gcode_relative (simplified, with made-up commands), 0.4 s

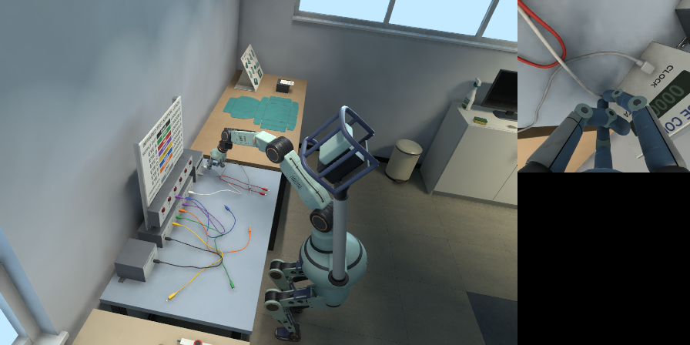R 613 -341 45, 42 -1 -91, 91 -2 42, 13, tips 0 27 107, 8 3 146, -7 3 146. Base. Camera 211 1174 1236, 6 -79 -61, -98 -16 10

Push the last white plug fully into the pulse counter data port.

G91 G1 X18.5 Y-0.7 Z2.2 A0.0 B0.0 C0.0 S15.8
M100 (index) -3.1 6.6 0.5
M100 (middle) 1.9 6.0 0.6
